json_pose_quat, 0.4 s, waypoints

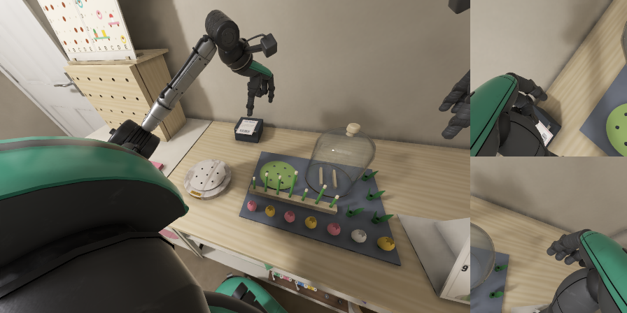R 565 -54 317, 0 0 -100, 100 0 0, 88, tips 15 -5 124, 21 97 126, 4 99 125, -12 99 122, -28 99 105. L 506 319 271, 0 -2 -100, -100 5 0, 60, tips 15 5 124, 15 -97 125, 6 -44 74, -10 -40 66, -21 -39 60. Base. Head 42 38. Camera 127 58 501, 49 53 -70, 66 -74 -10
{"right": {"position": [0.565, -0.054, 0.317], "rotation": [0.000, -0.707, -0.707, 0.000], "gripper": 0.088, "thumb": [0.015, -0.005, 0.124], "index": [0.021, 0.097, 0.126], "middle": [0.004, 0.099, 0.125], "ring": [-0.012, 0.099, 0.122], "little": [-0.028, 0.099, 0.105]}, "left": {"position": [0.506, 0.319, 0.271], "rotation": [0.009, 0.689, -0.725, 0.008], "gripper": 0.060, "thumb": [0.015, 0.005, 0.124], "index": [0.015, -0.097, 0.125], "middle": [0.006, -0.044, 0.074], "ring": [-0.010, -0.040, 0.066], "little": [-0.021, -0.039, 0.060]}, "base": [0.000, 0.000, 0.000], "head": [0.733, 0.665]}

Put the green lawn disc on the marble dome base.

{"right": {"gripper": 0.054, "thumb": [0.015, 0.015, 0.124], "index": [0.021, 0.079, 0.126], "middle": [0.004, 0.080, 0.125], "ring": [-0.012, 0.080, 0.122], "little": [-0.028, 0.084, 0.109]}, "left": {"position": [0.511, 0.293, 0.218], "rotation": [0.058, 0.581, -0.811, 0.043], "gripper": 0.033, "thumb": [0.015, -0.016, 0.124], "index": [0.015, -0.078, 0.125], "middle": [0.006, -0.044, 0.075], "ring": [-0.009, -0.040, 0.066], "little": [-0.021, -0.039, 0.059]}}
